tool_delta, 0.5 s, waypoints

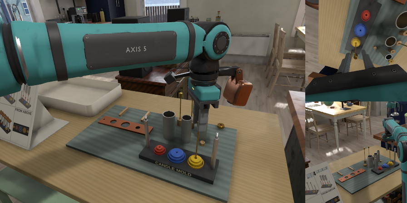R 115 314 440, -3 100 -6, -11 6 99, 34. Camera 489, -2 48 88, 100 5 0

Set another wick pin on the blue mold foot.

R497521458499499500500
